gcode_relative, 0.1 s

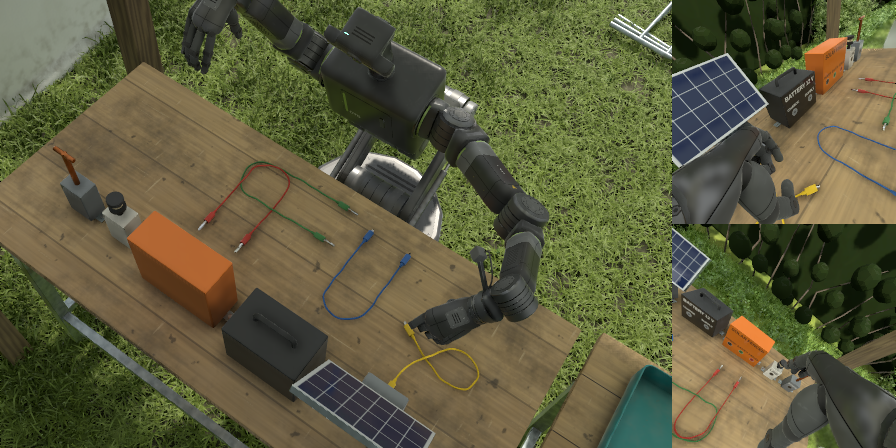R 466 -191 453, 0 0 -100, 100 0 0, 96, tips 15 -12 123, 21 106 124, 4 106 125, -13 107 122, -28 104 102. L 585 432 153, -19 -33 -93, -87 49 1, 15, tips 17 -25 107, 17 -68 108, 6 -43 74, -10 -40 65, -21 -39 59. Base. Camera 1232 537 1527, -45 -24 -86, -56 83 6

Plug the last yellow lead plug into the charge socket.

T2 G91 G1 X0.1 Y-2.7 Z-19.5 A0.0 B0.0 C0.0 S14.7
